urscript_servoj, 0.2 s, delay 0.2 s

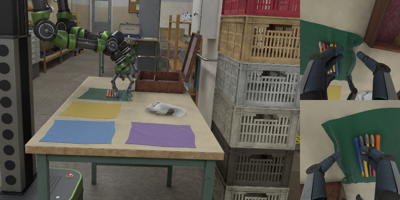R joints -26 2 80 -24 -48 -142, 501 -54 897, 0 0 -100, -100 4 0, 48, tips 0 -32 146, 12 33 147, -12 34 147. L joints -21 1 88 -20 -54 -148, 515 90 936, 0 1 -100, 100 8 0, 31, tips 0 25 146, 12 -24 147, -12 -23 147. Torso joints 834. Base. Camera 666 -1804 1286, -1 97 -25, 100 2 5
servoj([-0.4507, 0.0397, 1.3996, -0.4127, -0.8438, -2.4710]) # right
rq_move(158) # right
set_thumb([0.000, -0.032, 0.146]) # right
set_index([0.012, 0.033, 0.147]) # right
set_middle([-0.012, 0.034, 0.147]) # right
servoj([-0.3645, 0.0237, 1.5343, -0.3548, -0.9427, -2.5801]) # left
rq_move(192) # left
set_thumb([0.000, 0.025, 0.146]) # left
set_index([0.012, -0.024, 0.147]) # left
set_middle([-0.012, -0.023, 0.147]) # left
set_torso([0.834])
set_base([0.000, 0.000, 0.0000])

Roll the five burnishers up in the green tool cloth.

servoj([-0.3836, 0.0762, 1.3511, -0.3904, -0.8085, -2.5221]) # right
rq_move(185) # right
set_thumb([0.000, -0.026, 0.146]) # right
set_index([0.012, 0.025, 0.147]) # right
set_middle([-0.012, 0.026, 0.147]) # right
servoj([-0.3796, 0.0646, 1.3882, -0.3768, -0.8412, -2.5456]) # left
set_thumb([0.000, 0.024, 0.146]) # left
set_base([0.000, 0.000, 0.0001])
